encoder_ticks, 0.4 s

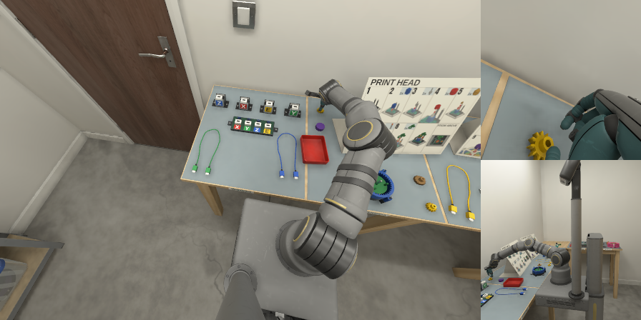R joints 24 70 39 57 -81 39 66, 699 -97 29, 5 -3 -100, 87 -48 5, 14, tips 14 20 90, 14 58 91, 5 36 63. Torso joints 596. Base. Camera 3 171 687, 46 9 -89, 19 -98 0
2324,2844,2487,2692,1128,2497,2797,14,14,20,90,14,58,91,5,36,63,596,0,0,2048

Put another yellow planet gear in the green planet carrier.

2312,2873,2467,2674,1117,2478,2815,15,14,20,90,13,59,91,5,36,63,596,0,0,2048
